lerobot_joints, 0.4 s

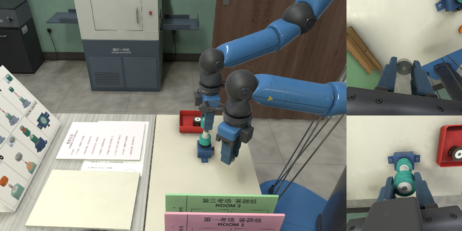R joints -44 32 50 0 -83 19, 466 153 141, 0 0 -100, 41 -91 0, 38. L joints 20 -8 110 0 -102 137, 367 321 172, 0 0 -100, -38 -92 0, 29. Torso joints 816. Base. Camera 343 928 746, 24 -77 -60, -95 -30 0
{"right_j1.pos": -43.7, "right_j2.pos": 32.1, "right_j3.pos": 50.4, "right_j4.pos": 0.0, "right_j5.pos": -82.6, "right_j6.pos": 19.4, "right_grip.pos": 40, "left_j1.pos": 20.2, "left_j2.pos": -7.9, "left_j3.pos": 110.0, "left_j4.pos": 0.0, "left_j5.pos": -102.0, "left_j6.pos": 137.3, "left_grip.pos": 31, "t1.pos": 815.9, "forward.pos": 0.0, "left.pos": 0.0, "turn_left.pos": 0.0}

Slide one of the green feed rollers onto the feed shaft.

{"right_j1.pos": -43.6, "right_j2.pos": 32.7, "right_j3.pos": 47.6, "right_j4.pos": 0.0, "right_j5.pos": -80.3, "right_j6.pos": 19.4, "right_grip.pos": 1, "left_j1.pos": 20.1, "left_j2.pos": -7.9, "left_j3.pos": 110.0, "left_j4.pos": 0.0, "left_j5.pos": -102.0, "left_j6.pos": 137.3, "left_grip.pos": 0, "t1.pos": 815.9, "forward.pos": 0.0, "left.pos": 0.1, "turn_left.pos": 0.0}
